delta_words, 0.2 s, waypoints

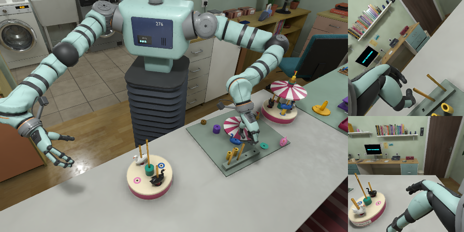R -311 510 421, 68 70 23, 30 2 -95, 81, tips 13 -10 103, 18 89 104, 3 90 105. L 284 566 524, 3 100 -6, -50 7 87, 8, tips 14 -25 91, 15 -54 92, 5 -37 62. Base. Camera 711, 2 65 76, 100 -2 0

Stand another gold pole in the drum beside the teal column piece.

R right 0t500500500i500500500m500500500 L down 24 close 2t500498500i500503500m500500501 B500500499
